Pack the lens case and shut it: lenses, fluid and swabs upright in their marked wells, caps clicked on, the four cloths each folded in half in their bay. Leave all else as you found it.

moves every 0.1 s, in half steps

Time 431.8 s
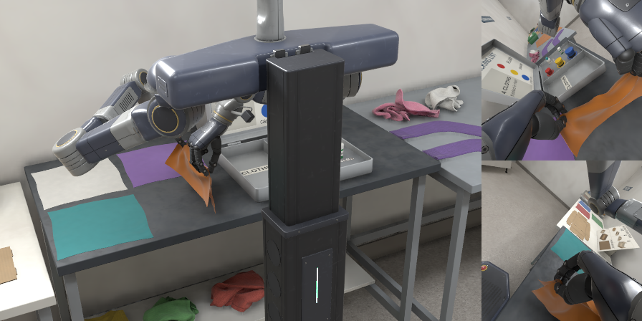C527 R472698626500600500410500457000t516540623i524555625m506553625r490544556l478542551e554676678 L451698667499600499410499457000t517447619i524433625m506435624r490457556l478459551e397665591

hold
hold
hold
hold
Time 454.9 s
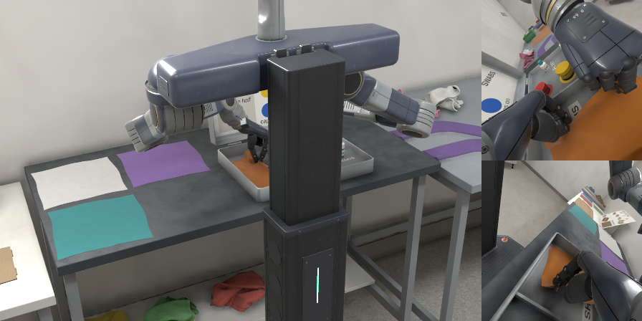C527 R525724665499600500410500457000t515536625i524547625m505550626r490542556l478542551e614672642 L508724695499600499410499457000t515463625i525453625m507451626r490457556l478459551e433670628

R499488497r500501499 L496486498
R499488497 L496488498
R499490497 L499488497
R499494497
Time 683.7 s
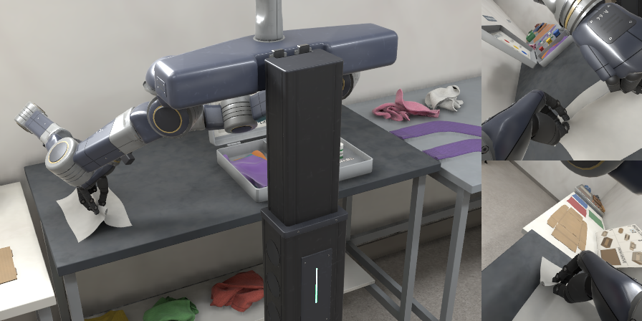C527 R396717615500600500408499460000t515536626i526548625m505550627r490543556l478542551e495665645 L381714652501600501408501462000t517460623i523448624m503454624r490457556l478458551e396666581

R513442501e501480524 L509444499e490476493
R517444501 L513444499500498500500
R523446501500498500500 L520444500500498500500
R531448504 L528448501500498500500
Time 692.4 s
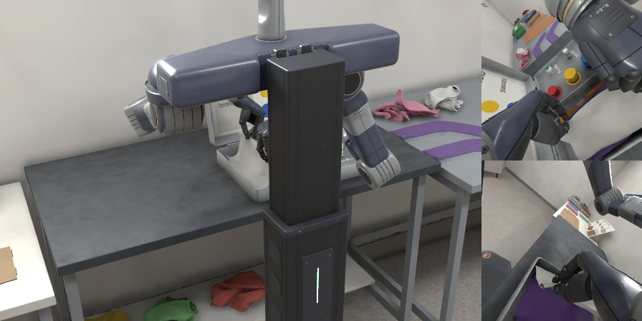C527 R515707659487599495408487463000t515536626i526548625m505550627r490543556l478542551e587700625 L501705696487599495408486463000t517460623i523448624m503454624r490457556l478458551e433660634

hold
hold
hold
R499500497501500503500 L501500498
R501502498 L503502499
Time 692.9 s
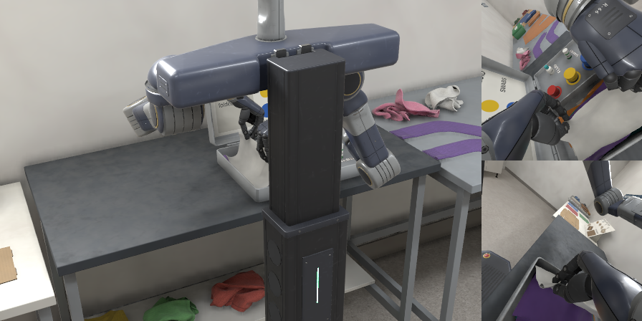C527 R515707659487599495408486463000t515536626i526548625m505550627r490543556l478542551e586700624 L501705696487599495408486463000t517460623i523448624m503454624r490457556l478458551e432660633

R503504499499500502500e507498499 L504504500499500502500
R504506500e515494500 L506506500
R508508501498502504500e517492496 L509508504499502502500
R508508501e518492493 L511510505498502504500
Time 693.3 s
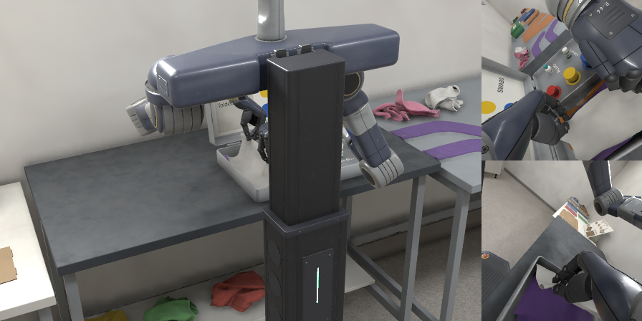C527 R516709659485599494408484464000t515536626i526548625m505550627r490543556l478542551e589699623 L502707696485599494408484464000t517460623i523448624m503454624r490457556l478458551e435660635

R510510502498500506500e518490493 L512512503498500504500
R510514502498500506500e517490490 L512514503498500504500
R510516502498502506500e517492490 L514516504498502506500
R510514502e517492490 L513514505
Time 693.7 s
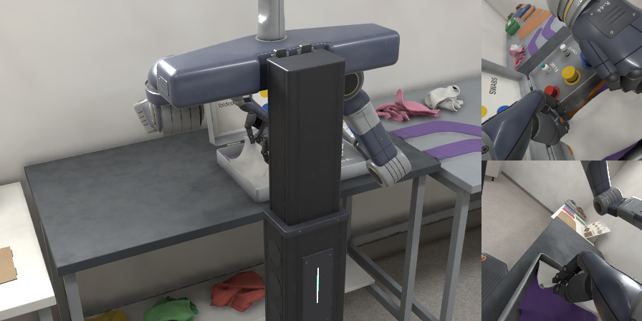C527 R518712660481598493409480465000t515536626i526548625m505550627r490543556l478542551e593697621 L505711698482598492409480465000t517460623i523448624m503454624r490457556l478458551e440659637

R510514502500502504500e517490492 L512514503500500504500
R510516502500502506500e517488492 L512516503500500506500
R510514502498500506500e513492495 L510514502498502506500
R508510501498500504500e510494498 L510510502498502504500
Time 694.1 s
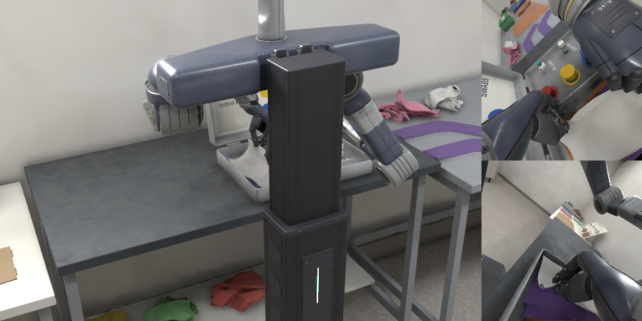C527 R520715661477597492409476466000t515536626i526548625m505550627r490543556l478542551e597695619 L508714699478597491409476466000t517460623i523448624m503454624r490457556l478458551e445659639

R504508502498500504500e511492500 L506508502
R503504499e512490503 L503506499499500502500
Re508494501
hold
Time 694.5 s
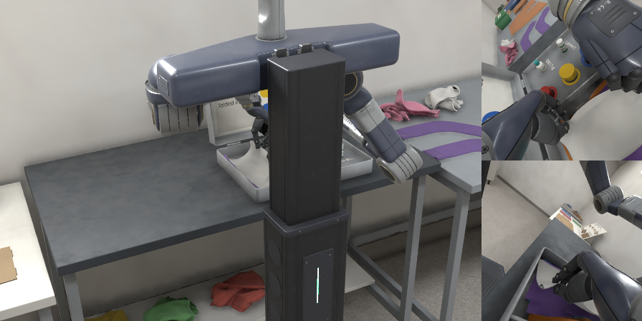C527 R521717662475597491410474466000t515536626i526548625m505550627r490543556l478542551e599693618 L509716700476597490409474466000t517460623i523448624m503454624r490457556l478458551e447658639

hold
hold
R501498498t502523492i496492497m500490494r500500501e508496506 L500498500t500487495i499504498m502506496r500500501
R503498499t501516495i497497499m500495496r500499502l500500502e516490509 Lt499495498i499499500m503499498r500501502l500500502
R504500500t500502498i498508500m500508498r500498505l501498506e518488508 L503498499t499503501i500494502m504489501r500502505l501503505
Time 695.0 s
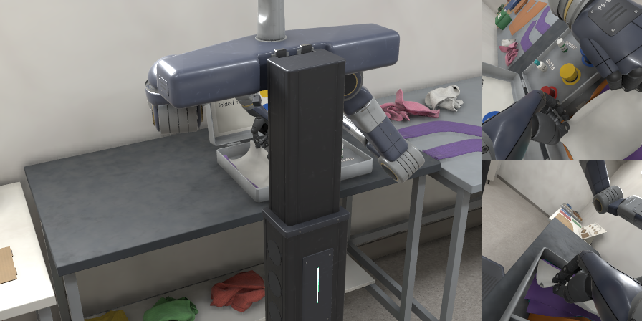C527 R522716662475597491410474466000t516536626i525548625m507550627r490542557l478542552e601692619 L509716700476597490409474466000t517460623i523447624m503453624r490457557l478458551e447658639

R504500500t499505499i499505501m499504499r500498508l501498507e518486508 L503498497t498506502i500493502m502488501r500502509l501503508
R504498500t499495499i500512499m500512499r500499507e517486507 L503498497t497511502i501492501m502485501l501502506
R506500500t500497499i500507499m500505500l500499504e517486507 L503498499t499507501i500496500m501492500
R506500500t500490499i500511499m500510500r500500502l500500502e517486507 L503498499t500506500i500495500m501494500l500500501
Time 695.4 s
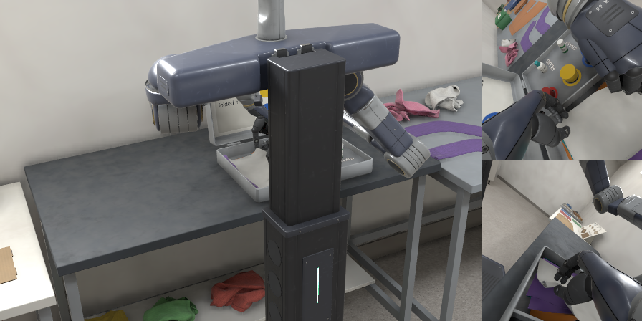C527 R523717662475597491410474466009t515535624i524559625m506560625r490540565l479539559e604689621 L510716700476597490409474466015t515468625i524438625m506438625r490459565l479461559e448658639

R508500501t500497500i500503501m500502501e517486507 L503498499i500497500
R508500501t500493500i500506500m500506500r500500501e517486507 L503498499t500504500i500496500m500496500
R506498500i500504500m500504500e517486507 L503498499t500503500i500497500
R504498500t500495500m500505500e510490507 L503496499t500503500i500497500m499497500
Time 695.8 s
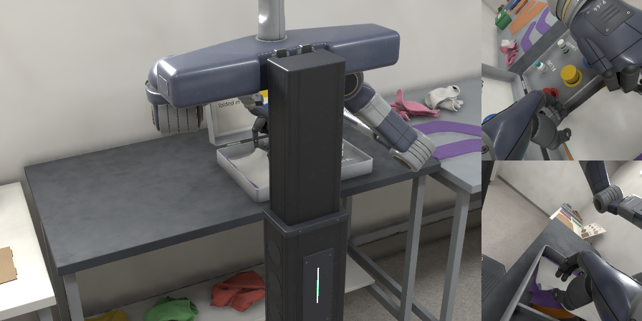C527 R525717663475597491410474466022t515529624i524565625m506565625r490540566l479539560e608685622 L511715700476597490409474466023t515472624i524434625m507434625r490459566l478461559e449658640

R504498502i500503500e504496502
Re502498501 L501496498
R501498498 Lt500501500m500499500
hold
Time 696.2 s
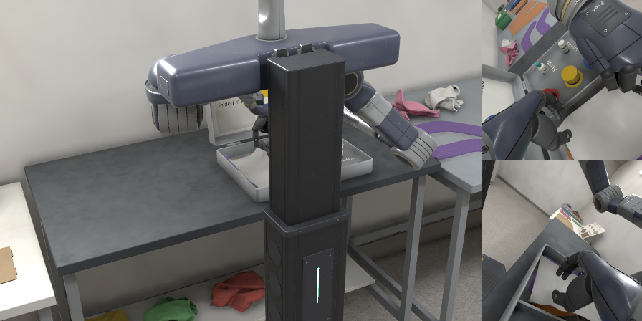C527 R525716664475596491410474466027t515526624i524568625m506568625r490540566l479539560e609685623 L511715701476597490409474466026t515474624i524433625m506432625r490459566l478461559e449657640

hold
hold
R501494498t500499500 L497490497503496499500t500501500i500499500
R501486498501496498500i500501500m500501499 L498482495503492497500t500502500i500498500m500499500
R499480497502492494500m500501499 L498474495502490494500
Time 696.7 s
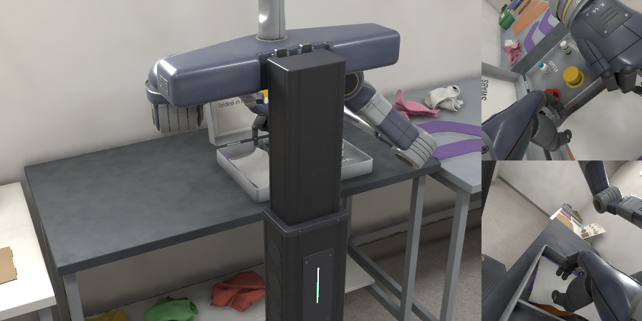C527 R526715664476597491410474465028t515525624i524568625m506568625r490540566l479539560e609684624 L511713701478597491410476463028t515475624i524432625m506432625r490459566l478461559e448657640

R499476497503490493500t500499500m500501500 L496468494503488493500m500498500
R501472498502492494500 L492466492503492493500i500499500
R503470499502494494500t500498500i500501500m500501500 L489466491503498493500t500501500i500499500
R503470499503496493500m500501500 L482466486505500493500
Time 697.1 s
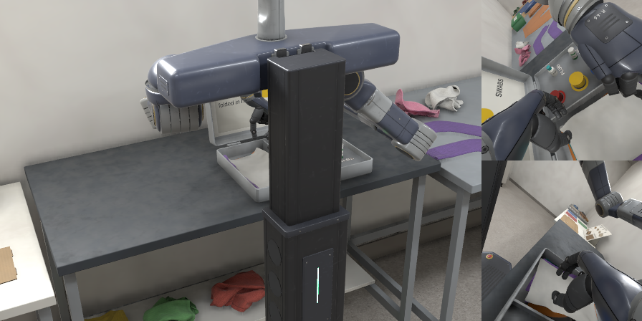C527 R526709664481598491411479459030t515524624i524569625m506569625r490540566l479539560e610681630 L510706700484598492411482458031t515476624i524430625m506430625r490459566l478461559e442657638

R503470499505500493500i500502500 L477468482505500493500t500502500i500499500m500499500
R501470498505500493500 L474470480503500493500
R502470501503500493500t500499500m500501500 L472470479501500492500i500499500m500499500e461500485
R502470501503500493500 L474472480503500493500
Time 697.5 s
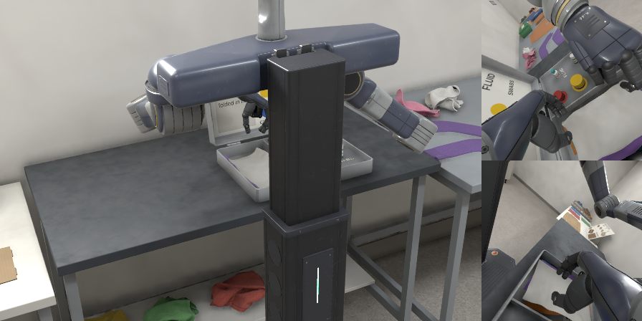C527 R527703665487599494410486458033t514523624i524571625m506570625r490540566l479539560e612678635 L505699696489599495410488457033t515477624i524429625m506429625r490459566l478461559e433658635

R502470501503500493500m500501500 L475474481503500493500i500499500m500499500
R502470501502500494500 L476474479502500494500
R502470501502500494500t501499500i500501500m500501500 L474476478502500494500
R502470501502500494500e508472527 L475476476502500494500
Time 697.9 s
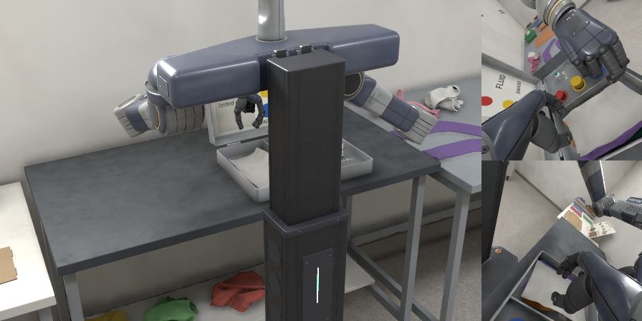C527 R528696666492600496410491458034t515523624i524571625m506571625r490540566l479539560e613675641 L499694692494600498410494457034t515478624i524428625m506428625r490459566l478461559e426660630

R502470501503500493500e508470527 L476478475502500494500t500501500
R504470502503500493500 L476478475502500496500
R503470503502500494500 L474480474502500496500
R501474503502500494500 L478484475502500494500
